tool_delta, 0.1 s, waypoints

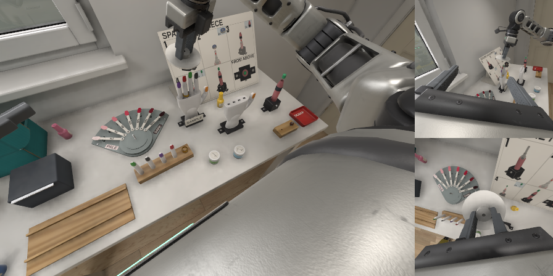R -62 225 434, -28 94 19, 55 0 83, 31. L -314 146 182, 41 7 91, 83 38 -41, 110. Base. Head -33 56. Camera 526, 0 83 56, 100 0 0

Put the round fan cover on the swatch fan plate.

R529456510499496502490 L500500500 B500500500 E504498
